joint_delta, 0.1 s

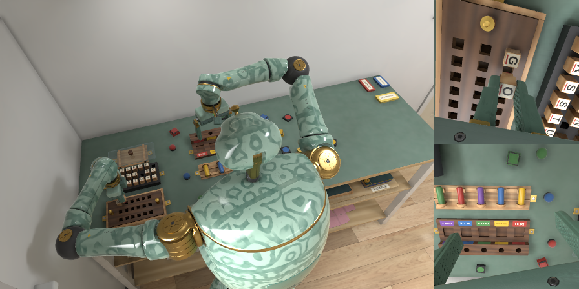R joints 132 19 -96 102 -93 107 -133, 410 -37 319, 0 0 -100, 0 100 0, 110. L joints 84 67 -84 102 113 -101 -38, 478 379 79, 0 1 -100, 97 -25 0, 18. Torso joints 281. Base. Camera -276 251 1140, 58 -25 -77, -46 -88 -6

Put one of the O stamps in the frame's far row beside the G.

R500500500501500500500500 L490496498498484511498494 B500500500
